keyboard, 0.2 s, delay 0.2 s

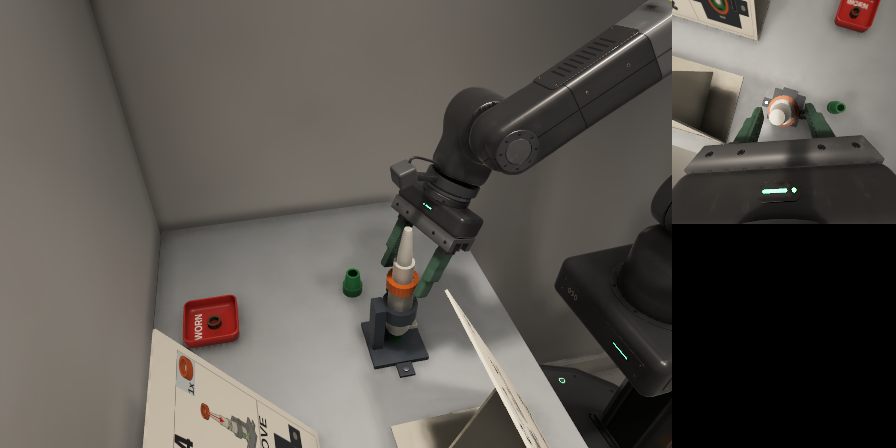R 95 502 487, -36 90 -24, -56 0 83, 60. Camera 652, 0 65 76, 100 0 0

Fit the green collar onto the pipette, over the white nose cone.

> d2 r6 w35 k3 e2 j5
